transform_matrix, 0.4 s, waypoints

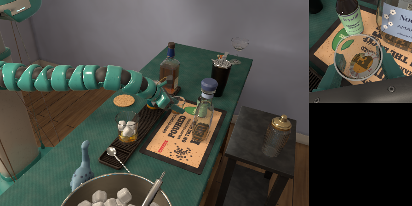R 929 91 83, 58 54 -61, 68 -73 1, 57. Camera 1197 -766 722, -33 75 -58, 90 43 4
matrix: 0.441 0.684 0.581 0.929 0.424 -0.730 0.537 0.091 0.791 0.009 -0.612 0.083; gripper: 0.057

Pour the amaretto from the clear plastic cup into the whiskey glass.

matrix: 0.479 0.584 0.656 0.907 0.400 -0.810 0.430 0.039 0.782 0.056 -0.621 0.150; gripper: 0.052
